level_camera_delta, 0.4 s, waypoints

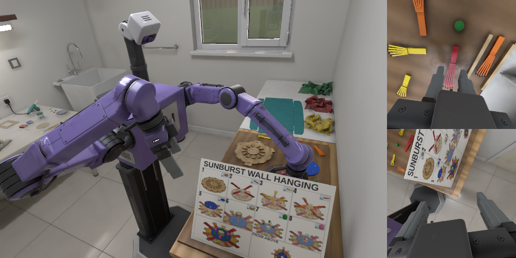R -84 386 478, 31 95 3, 11 0 -99, 94. L 327 735 639, 0 100 0, -28 0 -96, 30. Base. Camera 791, -5 52 85, 100 9 0

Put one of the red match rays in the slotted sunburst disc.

R500500500500500500500 L501530498500500500500 B500500500
